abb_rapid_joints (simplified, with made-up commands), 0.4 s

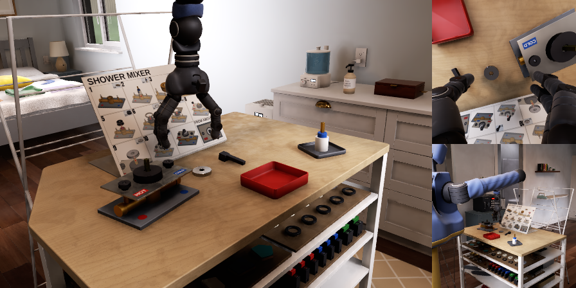R joints 102 22 -112 95 -71 10 106, 773 -44 124, 2 2 -100, 55 84 3, 120, tips 0 -74 177, 15 69 178, -15 69 178. Torso joints 744. Camera 233 694 420, 50 -80 -33, -85 -52 -4
MoveAbsJ [102.3,22.0,-111.7,95.4,-70.8,9.9,106.1], v10, fine, tool0;
g_MoveTo 119.7;
Set_thumb [0.0,-73.5,176.7];
Set_index [15.2,68.6,178.2];
Set_middle [-15.2,68.7,178.3];
Set_torso [743.7];

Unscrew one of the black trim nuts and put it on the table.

MoveAbsJ [101.8,15.3,-109.9,91.6,-72.4,10.1,145.2], v200, fine, tool0;
g_MoveTo 92.5;
Set_thumb [0.0,-61.7,176.7];
Set_index [15.2,49.6,178.1];
Set_middle [-15.2,50.0,178.2];
Set_torso [742.4];
